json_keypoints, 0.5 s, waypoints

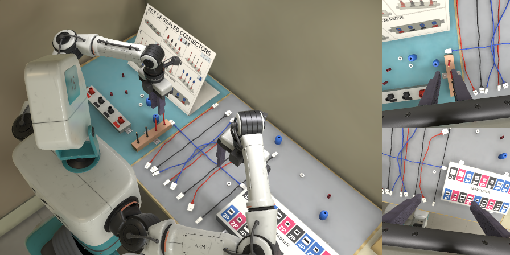R 370 -315 235, 0 0 -100, 0 -100 0, 128. L 447 109 125, 0 0 -100, -10 -99 0, 30. Base. Camera -153 -602 1278, 43 39 -81, 67 -74 0
{"right": {"points": [370.1, -315.3, 355.0, 370.2, -241.2, 235.1, 370.0, -389.2, 234.9]}, "left": {"points": [447.6, 108.6, 244.7, 444.6, 84.5, 124.6, 449.5, 133.8, 124.8]}, "base": [0.0, 0.0, 0.000]}

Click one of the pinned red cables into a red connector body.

{"right": {"points": [370.0, -315.2, 355.2, 370.1, -240.9, 235.3, 369.8, -388.9, 235.0]}, "left": {"points": [457.2, 95.2, 243.7, 455.2, 70.5, 123.7, 460.1, 119.8, 123.7]}}
